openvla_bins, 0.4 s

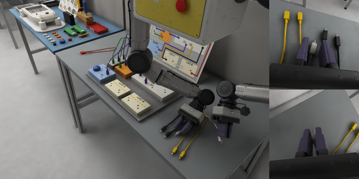R 347 175 819, -16 98 -11, -90 -19 -39, 11. L 195 167 895, -64 75 -20, -69 -44 57, 26. Base. Camera 714, -1 -79 -62

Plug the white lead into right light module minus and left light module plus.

128 128 128 128 128 128 0 128 128 128 128 128 128 0 128 128 128
